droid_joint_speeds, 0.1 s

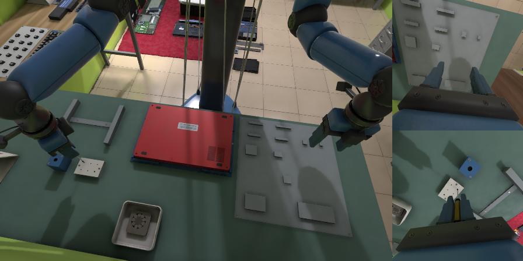R joints 17 31 59 0 -90 -155, 594 -369 95, 0 0 -100, -66 -75 0, 18. L joints 17 9 98 0 -108 -17, 473 336 136, 0 1 -100, 0 100 1, 63. Torso joints 788. Base. Camera 789 14 633, -51 -7 -86, -16 99 2

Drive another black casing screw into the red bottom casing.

[0.00, 0.01, -0.04, 0.00, 0.02, 0.00, 1.00, 0.00, 0.00, 0.00, 0.00, 0.00, 0.00, 0.33, 0.000, 0.000, 0.000, 0.00]
